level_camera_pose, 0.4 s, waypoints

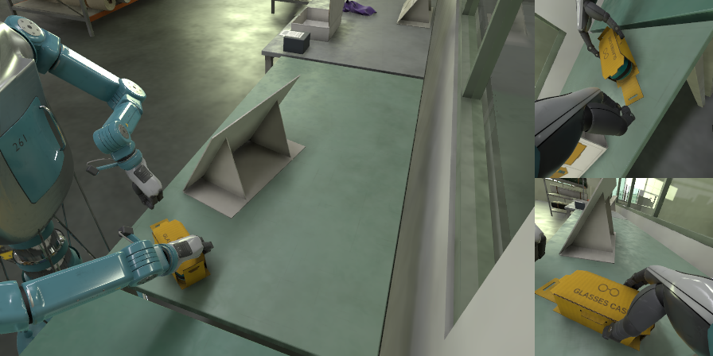R -200 753 568, -24 89 38, 84 0 54, 75, tips 15 4 125, 21 93 126, 4 94 125. L -324 762 768, -8 96 28, -82 -22 53, 0, tips 34 -65 102, 21 -42 63, 6 -41 64. Base. Camera 799, 0 66 75, 100 -1 0
R450688392476589538584500554075t500500500i500500500m500500500 L419691442492596528418478553000t500500500i500500500m500500500 B500500500

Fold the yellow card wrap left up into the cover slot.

R450689392475589538583500555060t501516500i500489501m500493500 Lt500499499m500499500
